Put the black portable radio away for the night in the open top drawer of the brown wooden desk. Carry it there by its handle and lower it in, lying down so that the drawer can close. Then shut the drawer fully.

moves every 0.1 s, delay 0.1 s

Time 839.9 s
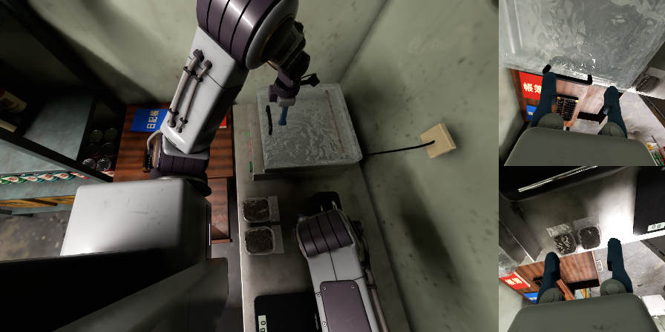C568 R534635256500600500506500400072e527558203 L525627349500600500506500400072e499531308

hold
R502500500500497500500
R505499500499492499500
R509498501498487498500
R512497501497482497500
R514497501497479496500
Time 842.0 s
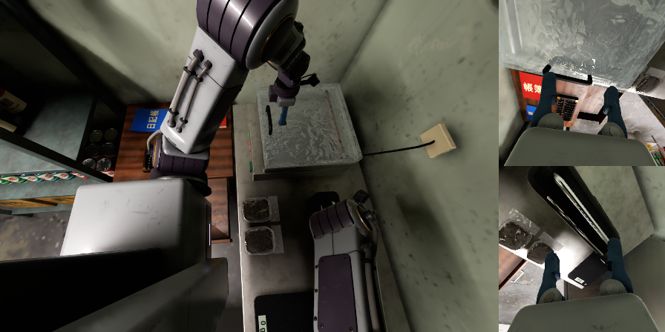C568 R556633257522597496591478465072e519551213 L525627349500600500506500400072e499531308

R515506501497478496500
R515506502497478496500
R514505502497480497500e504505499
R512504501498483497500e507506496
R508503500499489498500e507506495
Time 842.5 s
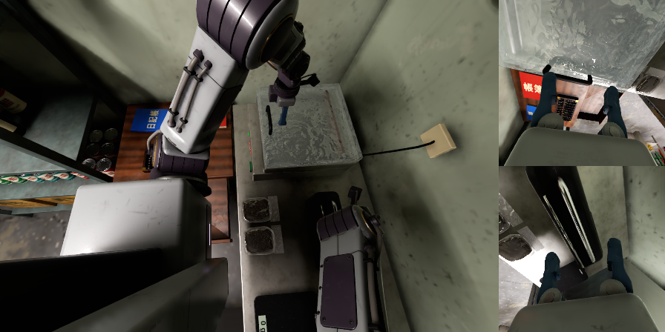C568 R563636258528596500596472497072e519553214 L525627349500600500506500400072e499531308

Re504503497
hold
hold
hold
R501510501500500500460
R503520502500500500460e507516504
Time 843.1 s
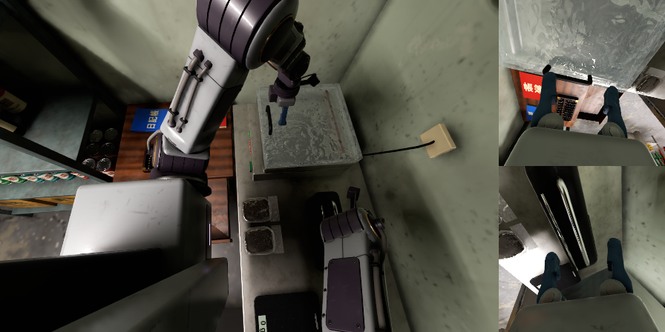C568 R564636258529596501596471504072e520554213 L525627349500600500506500400072e499531308

R504527503500500500460e511524504
R505527502e512527503
R506525501500500500465e510525502
R506523500500500500461e508522501
R506520500
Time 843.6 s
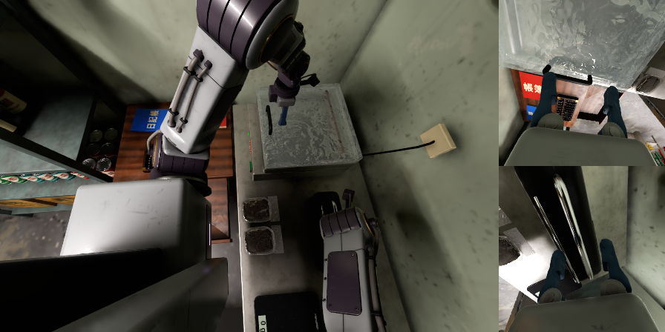C568 R566646258529596501596471504048e524563214 L525627349500600500506500400072e499531308

R505517500
R503511500
R501506500
hold
R501501500500500500482
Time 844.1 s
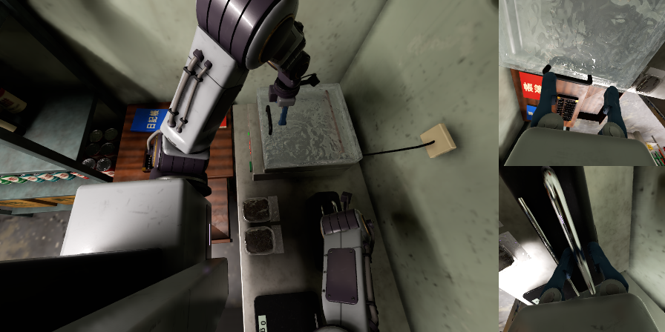C568 R568653258529596501596471504017e526569215 L525627349500600500506500400072e499531308

hold
hold
hold
hold
hold
hold
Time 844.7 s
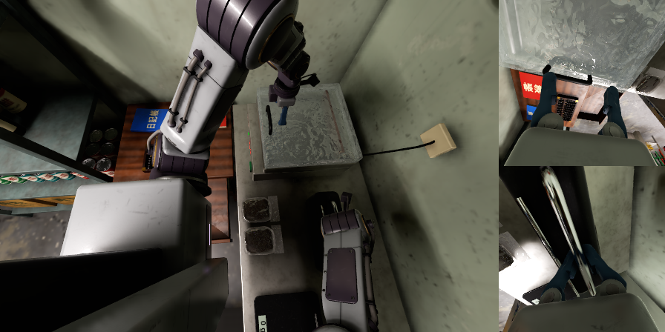C568 R568653258529596501596471504000e526569215 L525627349500600500506500400072e499531308

hold
R499488499 L502499489
R497476496500500499500 L505497477
R495463492 L508496467
R491453488500500500500 L509496463
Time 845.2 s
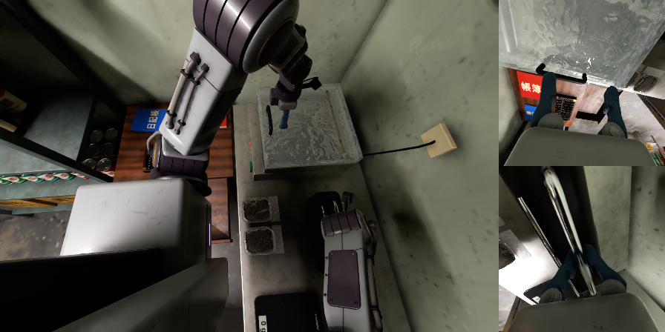C568 R567649258529596501596471504000e526567214 L526626344500600500506500400072e499530306

R485456480500500501500 L509496462
R478464472500499502500e501468464 L508496462
R472477463500500503500e503474458 L508496462
R469485459499499504500e502478457 L508496462
R467489457499500505500e500481457 L509496462
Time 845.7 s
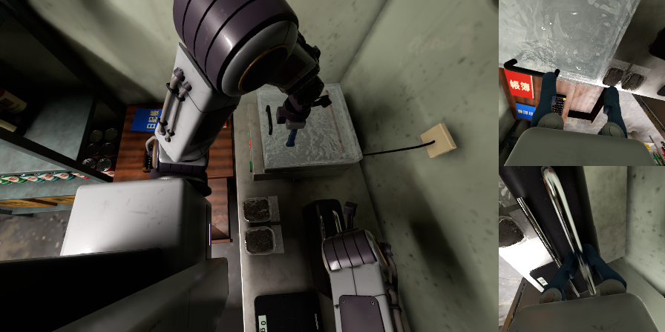C568 R558635247528596502596472505000e525552201 L529625327500600500506500400072e496527295

R467491456499499505500e497483458 L509496462
R466491456500500504500e495485458 L509496462
R466492457500500504500e493486458 L508496462
R467492458500500504500e490488460 L508496462
R469493460499499504500 L508496463
